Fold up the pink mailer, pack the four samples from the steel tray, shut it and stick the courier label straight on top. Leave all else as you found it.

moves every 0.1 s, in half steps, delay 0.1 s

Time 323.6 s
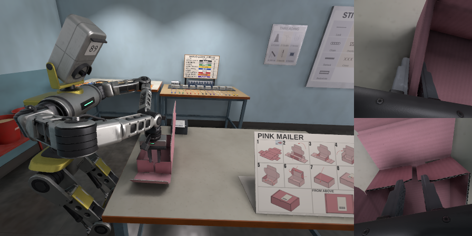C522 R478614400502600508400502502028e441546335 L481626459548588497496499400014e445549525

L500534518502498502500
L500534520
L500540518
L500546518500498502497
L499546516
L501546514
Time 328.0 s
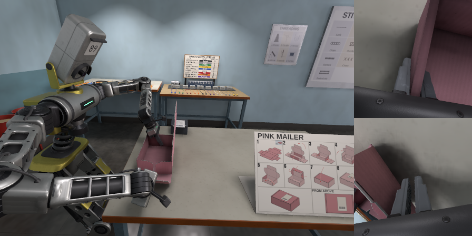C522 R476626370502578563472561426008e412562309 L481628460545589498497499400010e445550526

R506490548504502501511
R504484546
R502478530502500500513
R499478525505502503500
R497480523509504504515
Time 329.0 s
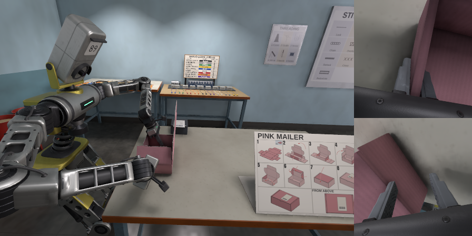C522 R475617386502569573463568437054e414563310 L481628460546589497497499400010e445550526

R534476556495498497500
R528482555484494493500e552478532
R510488549478490490503e545470529
R499494545473486489500
R495504544469482490507
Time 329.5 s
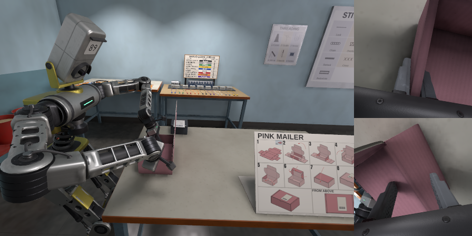C522 R480611399503576565470563428057e424559316 L481628460546589499498500400010e445550525

R496508531465478489500
R495512517463478488500
R496520509462478484500
R495530503461480482492
R498534498461488482500
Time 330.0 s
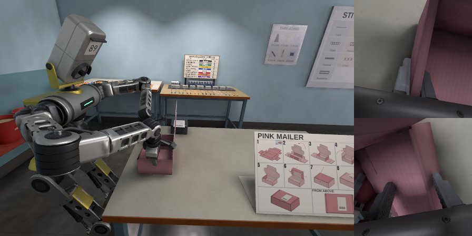C522 R479614406504593537494537407062e435551326 L481628460546589499498500400010e445550526

R503534497465498479484
R507536494468502476500e521478532
R505538497472504475490
R506538491476506474490
R506534489480506476484
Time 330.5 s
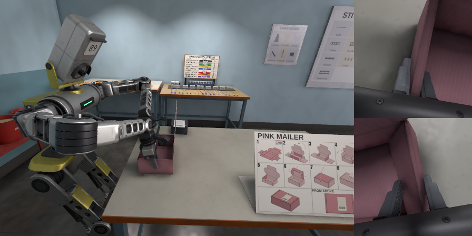C522 R479621403525597506499507400033e441545335 L481628460546589499498500400010e445550525

R507528486488506474500
R508530490497502474490
R506534489500500482492
R505534493500502490500
R503528493499502496500
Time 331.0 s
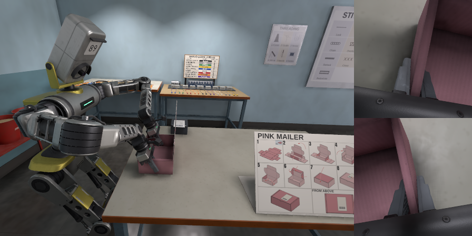C522 R480627401546589499497500400014e443547337 L481628460546589499498500400010e445550526

R503530493500500500493
R502530489498500500493
R502530489500500500495
R502536489
R502542489
R502544491
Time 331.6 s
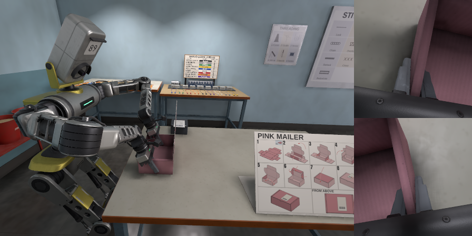C522 R480627400547588499497500400009e443548337 L481628460546589499498500400010e445550525

hold
R501544494
hold
R501544496
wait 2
R501544496500502500510
hold
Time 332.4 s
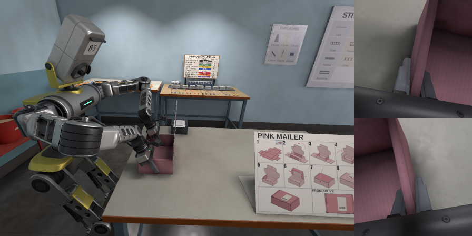C522 R481627400547588499497500400009e443548337 L481628460546589499498500400010e445550525

hold
hold
hold
R505534493497502497491
hold
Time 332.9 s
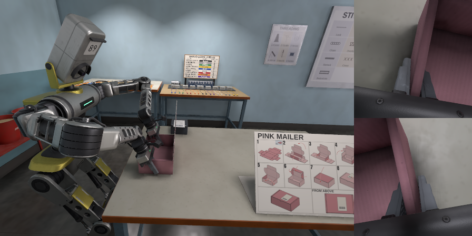C522 R480628400545589500497501400019e443549337 L481628460546589499498500400010e445550525

hold
hold
hold
hold
R503516497501500494490 L502512502499502496490
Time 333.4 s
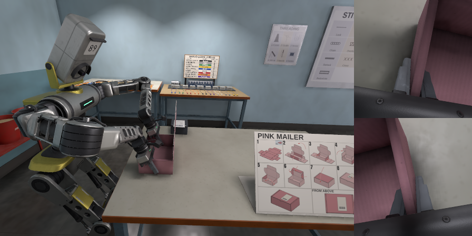C522 R480628400544590499497500400011e443548337 L481628460546589499498500400010e445550525

R502496500 L503496503
R502464502 L503464503
R506428501e489456494 L504430501
R510414498 L506414499
R514416497 L510416500500500500500
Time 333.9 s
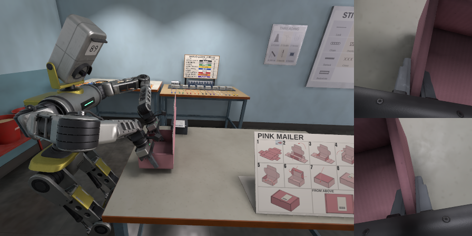C522 R481618400546589499497500400009e441544336 L482618460548588498497500400009e443546528

R516418499 L512418499
R518424498 L514424499
R512452499 L510454500e491472498
L504486499
hold
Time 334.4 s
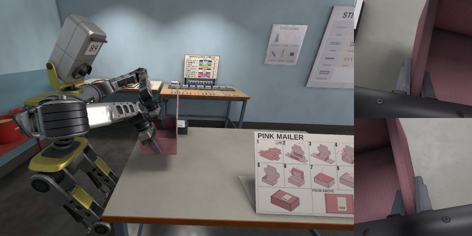C522 R484600400546589499498500400009e437534334 L485600460548588499498500400009e440535529

R502502500
hold
B500500503
B500500508
B500500513
B500500518
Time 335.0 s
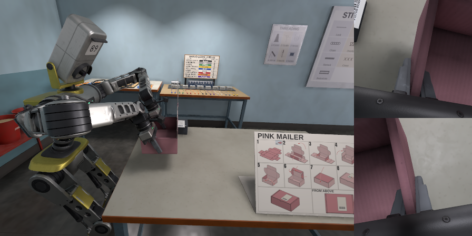C522 R484601402546589500499500400009e438534335 L485600462548588499499500400009e439535529

B500500524
L498500502 B500500530
B500500535
B500500540
R502500500 B500500545
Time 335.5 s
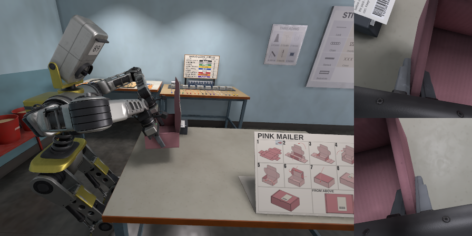C522 R487601415546589505510500401009e448534342 L481600475548588505510500401009e429535536

B500500549
B500500553
L498500500500500502500 B500500558
R500500500 B500500562
R500500502500502498500 B500500566
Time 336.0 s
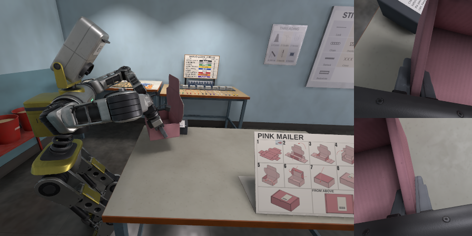C522 R488601439544589514530500405009e463534359 L470600496545588514530500405009e408535546

L498502500500500500500 B500500569
L498502500 B500500572
B500500575
B500500578
B500500580
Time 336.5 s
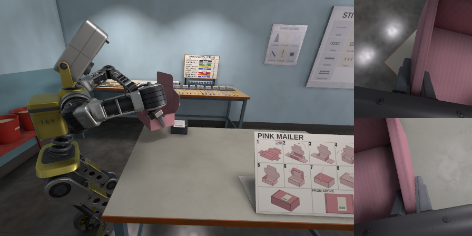C522 R481601471539589525555500416009e479534387 L448600522540588526555500416009e376535552

B500500582
B500500583
B500500585
B500500585
B500500586
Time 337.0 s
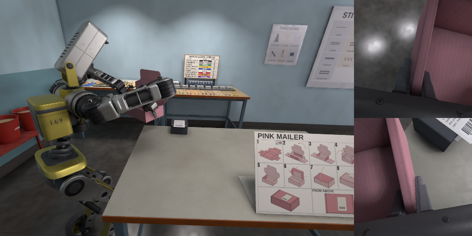C522 R463601505529589536578500438009e487534424 L416600542530588537578500438009e338535549

B500500586
B500500586
B500500585
B500500584
B500500582
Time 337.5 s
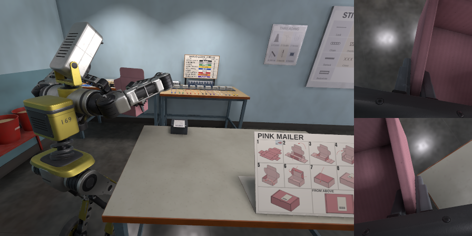C522 R435601531516589543594500466009e483534463 L378600552517588545594500466009e302535533

B500500580
B500500579
B500500577
B500500574
B500500571
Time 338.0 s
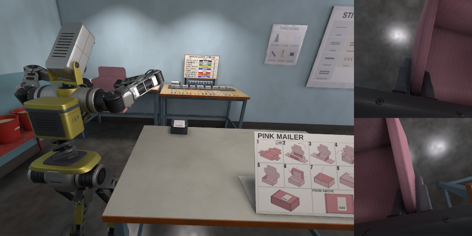C522 R402601547502589546600500495009e469534496 L342600549503588548600500495009e275535508

B500500567
B500500564
B500500560
B500500556
R502500502 B500500551
